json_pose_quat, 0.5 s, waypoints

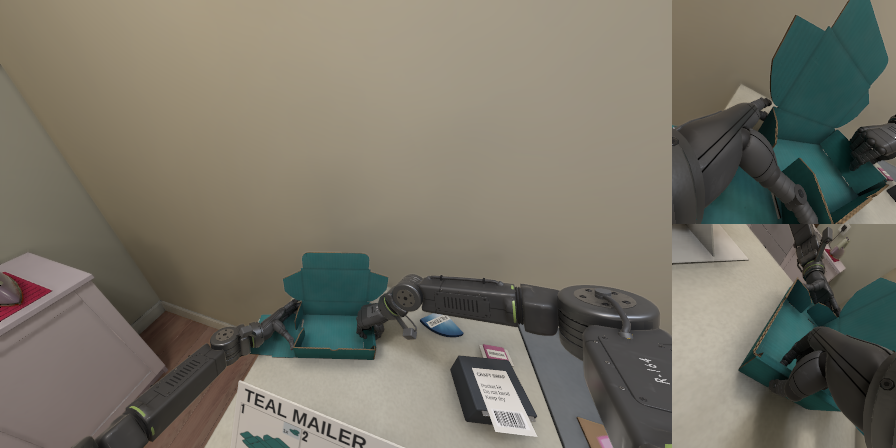R 478 -136 842, -2 -9 -100, 23 97 -9, 9, tips 12 23 104, 13 51 104, 6 38 55, -8 34 49, -18 34 44. L 533 50 845, -18 -95 -24, -98 18 0, 81, tips 12 31 88, 22 -121 81, 3 -109 100, -15 -122 82, -26 -105 69. Base. Camera 142 -9 1450, 83 -8 -56, -10 -100 0
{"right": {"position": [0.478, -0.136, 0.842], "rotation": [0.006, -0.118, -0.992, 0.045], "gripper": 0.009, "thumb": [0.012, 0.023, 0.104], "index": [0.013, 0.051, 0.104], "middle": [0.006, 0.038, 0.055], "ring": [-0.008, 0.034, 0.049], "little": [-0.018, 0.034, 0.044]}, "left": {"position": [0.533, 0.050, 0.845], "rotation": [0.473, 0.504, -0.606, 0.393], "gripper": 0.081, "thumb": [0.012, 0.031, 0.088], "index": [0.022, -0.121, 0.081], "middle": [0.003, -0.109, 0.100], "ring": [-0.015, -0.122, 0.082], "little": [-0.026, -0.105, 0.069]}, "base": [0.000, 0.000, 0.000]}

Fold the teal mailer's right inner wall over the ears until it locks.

{"right": {"position": [0.478, -0.135, 0.842], "rotation": [0.006, -0.118, -0.992, 0.043], "gripper": 0.000, "thumb": [0.014, 0.025, 0.104], "index": [0.013, 0.056, 0.105], "middle": [0.006, 0.037, 0.059], "ring": [-0.009, 0.035, 0.052], "little": [-0.018, 0.033, 0.046]}, "left": {"position": [0.533, 0.049, 0.845], "rotation": [0.473, 0.505, -0.605, 0.394], "gripper": 0.080, "thumb": [0.013, 0.031, 0.088], "index": [0.023, -0.121, 0.081], "middle": [0.005, -0.109, 0.100], "little": [-0.025, -0.105, 0.070]}}
